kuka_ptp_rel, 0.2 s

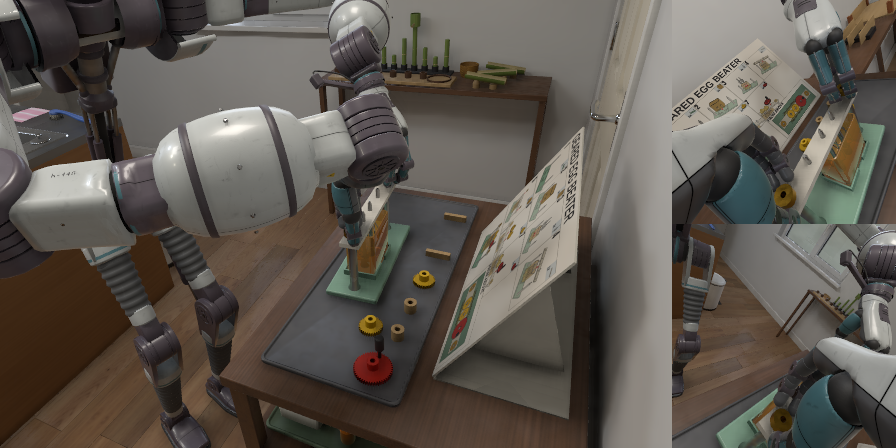R joints 94 20 -78 82 113 -84 -78, 638 102 156, -3 5 -100, -73 68 5, 29, tips 21 33 153, 33 83 154, 9 82 155. L joints 103 81 -98 133 50 -51 50, 558 299 155, 3 -2 -100, -96 27 -4, 31, tips 21 -32 153, 33 -84 154, 9 -83 154. Torso joints 503. Base. Camera 1102 -402 605, -59 60 -54, 74 67 -6

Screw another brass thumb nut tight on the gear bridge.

R: PTP_REL {A1 1.60, A2 -4.54, A3 -1.78, A4 -5.68, A5 1.40, A6 -9.94, A7 -13.98}
R: GRIP(22.1)
R: SET_thumb({thumb_x 0.1, thumb_y 1.8, thumb_z 0.0})
R: SET_index({index_x 0.0, index_y -2.2, index_z 0.0})
R: SET_middle({middle_x 0.0, middle_y -3.0, middle_z 0.0})
L: PTP_REL {A1 -1.59, A2 -3.19, A3 1.14, A4 2.62, A5 -8.10, A6 -13.24, A7 20.36}
L: GRIP(24.6)
L: SET_thumb({thumb_x 0.1, thumb_y -2.1, thumb_z 0.0})
L: SET_index({index_x 0.0, index_y 1.9, index_z 0.0})
L: SET_middle({middle_x 0.0, middle_y 2.2, middle_z 0.0})
